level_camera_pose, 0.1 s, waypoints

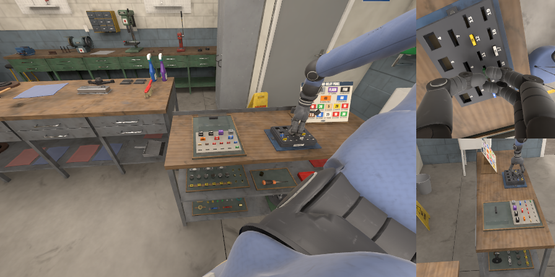R 491 541 687, 0 100 -3, -32 -3 -95, 0, tips 0 -11 159, 15 9 161, -15 5 159. Base. Head -37 40. Camera 612, 0 65 76, 100 0 0
R623635422500600497468497405000t500500500i500500500m500500500 B500500500 E500500

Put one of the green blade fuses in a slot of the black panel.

R623636422500600496469497405000t500503498i500496498 B500501500 E505501
